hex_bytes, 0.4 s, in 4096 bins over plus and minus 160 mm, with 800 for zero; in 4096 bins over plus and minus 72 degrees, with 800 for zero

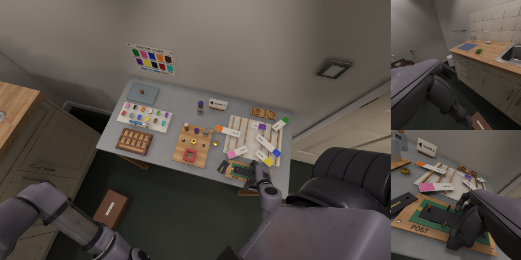R 267 877 111, -20 98 7, 40 2 92, 23, tips 15 20 109, 23 73 110, 5 43 74, -11 40 66, -27 38 59. L -526 552 -87, -38 91 18, 61 10 79, 96, tips 15 12 123, 26 -105 124, 5 -106 125, -16 -106 122, -40 -102 103. Base. Camera 887, 0 93 36, 100 0 0

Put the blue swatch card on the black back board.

82287C6AF7F380183BB438017D3800803831800800800800800800800800800800800800800800800800000800800800800800800800800800800800800800800800800800800
